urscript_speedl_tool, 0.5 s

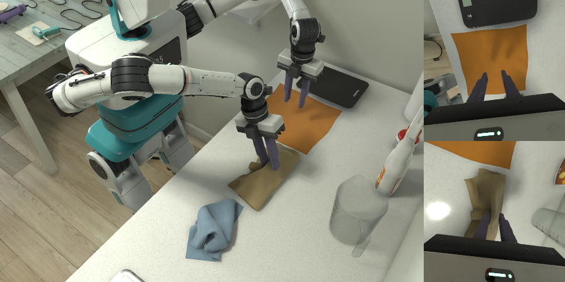R 145 868 704, 27 94 -21, 74 -35 -57, 26. L 246 845 948, 1 100 0, 80 0 -60, 41. Base. Camera 1837, -2 74 68, 100 3 0

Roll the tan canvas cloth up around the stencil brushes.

speedl(in_tool([-0.016, 0.004, -0.008, 0.07, 0.03, 0.01]), a=5) # right
rq_move(152) # right
speedl(in_tool([-0.030, 0.021, 0.000, -0.01, -0.05, 0.00]), a=5) # left
rq_move(122) # left
set_base([0.000, 0.000, 0.000])
